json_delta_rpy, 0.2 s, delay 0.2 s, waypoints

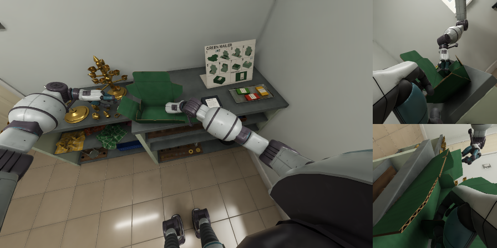R 729 -74 33, 69 -16 -71, 27 96 5, 0, tips 20 47 132, 29 65 135, 9 55 79. L 789 302 105, 15 -50 -85, 17 86 -48, 19, tips 24 -31 133, 26 -86 135, 8 -54 93. Base. Camera 144 -17 693, 54 -13 -83, -24 -97 0

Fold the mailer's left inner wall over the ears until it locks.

{"right": {"position": {"x": -0.2, "y": 0.9, "z": -9.9}, "rotation": {"roll": -0.3, "pitch": 0.5, "yaw": 0.4}, "thumb": {"thumb_x": 6.3, "thumb_y": 16.1, "thumb_z": -7.7}, "index": {"index_x": 1.8, "index_y": -16.4, "index_z": -10.9}, "middle": {"middle_x": 0.0, "middle_y": 0.0, "middle_z": 0.2}}, "left": {"position": {"x": 2.5, "y": 0.0, "z": -3.7}, "rotation": {"roll": -0.1, "pitch": 0.3, "yaw": 0.2}, "thumb": {"thumb_x": 0.1, "thumb_y": -0.1, "thumb_z": 0.0}, "index": {"index_x": 0.3, "index_y": -0.4, "index_z": 0.2}, "middle": {"middle_x": -0.3, "middle_y": 0.0, "middle_z": 0.3}}, "base": {"forward": 0.0, "left": 0.1, "turn_left": 0.0}}
